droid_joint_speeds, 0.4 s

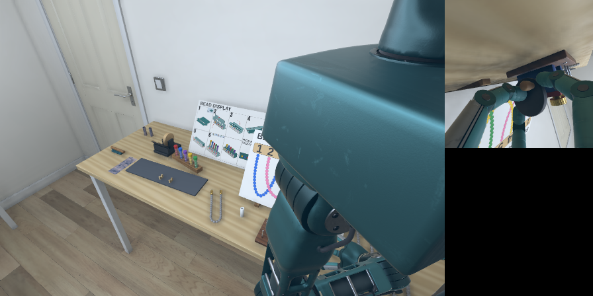R joints 99 -10 113 33 -87 -140, 218 -240 42, 83 21 -52, 20 75 63, 33, tips 0 3 146, 30 17 152, -32 18 152. Torso joints 740. Base. Camera -87 198 738, 79 -27 -56, -34 -94 -3

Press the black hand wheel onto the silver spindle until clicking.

[0.02, 0.02, 0.00, 0.01, -0.03, -0.01, 0.88, 0.000, 0.000, 0.000, 0.000, 0.000, 0.000, 0.000, 0.000, 0.000, 0.000, 0.000, 0.000, 0.000]
